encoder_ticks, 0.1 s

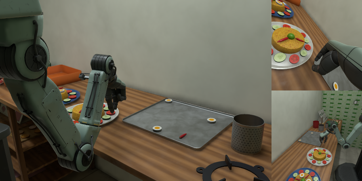R joints -2 17 134 7 -114 -7, 553 55 89, 0 -1 -100, 97 22 0, 8, tips 19 37 149, 21 75 150, 8 53 89, -13 48 79. Torso joints 523. Base. Camera -354 -586 547, 82 47 -33, 49 -87 -4
2028,2243,3567,2124,752,1973,8,19,37,149,21,75,150,8,53,89,-13,48,79,523,0,0,2048

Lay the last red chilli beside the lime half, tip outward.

2057,2233,3574,2091,759,2028,7,20,37,149,21,75,151,8,53,89,-13,48,80,523,0,0,2048
